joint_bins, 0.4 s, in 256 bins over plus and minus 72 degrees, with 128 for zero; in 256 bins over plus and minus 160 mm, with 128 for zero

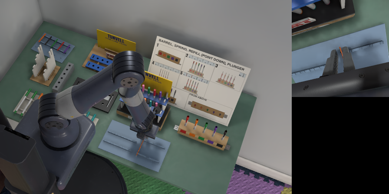R joints 62 51 114 36 13 82, 246 -285 46, 16 0 -99, 2 -100 0, 13. Torso joints 572. Base. Camera -488 -543 1689, 48 17 -86, 41 -91 4

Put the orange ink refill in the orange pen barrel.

126 135 125 140 125 118 31 128 128 128 128
